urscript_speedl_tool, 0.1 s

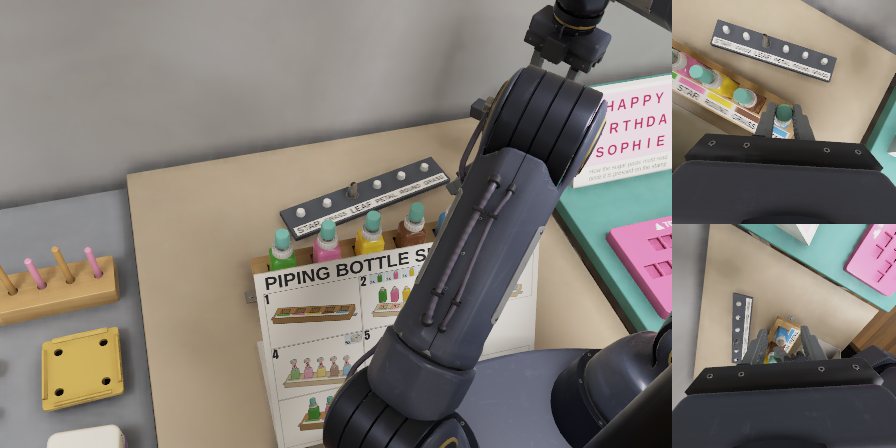R 377 630 803, 0 100 0, 73 0 -68, 47. L 256 773 720, -33 86 38, 76 0 65, 24. Base. Camera 951, 4 78 63, 100 -5 0

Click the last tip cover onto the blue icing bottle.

speedl(in_tool([0.000, 0.000, 0.000, 0.00, 0.00, 0.00]), a=5) # right
rq_move(146) # right
speedl(in_tool([-0.013, 0.008, -0.006, 0.00, 0.00, 0.00]), a=5) # left
rq_move(255) # left
set_base([0.000, 0.000, 0.00])
